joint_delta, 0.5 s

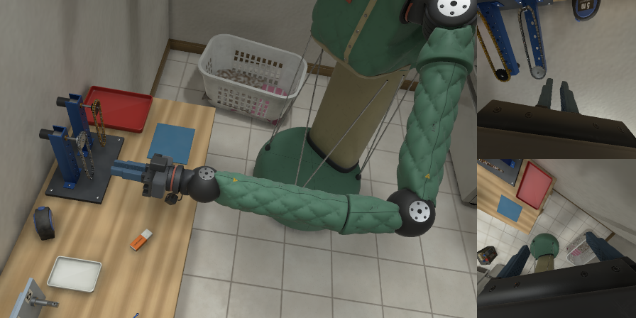R joints 127 64 -107 112 -70 99 -133, 667 -378 444, 0 0 -100, 0 -100 0, 110. L joints 57 36 -67 89 -32 -2 -102, 981 38 183, 70 -71 3, 67 67 31, 16. Torso joints 668. Camera 1206 612 1032, -45 -41 -79, -78 62 12

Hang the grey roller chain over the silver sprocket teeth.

done
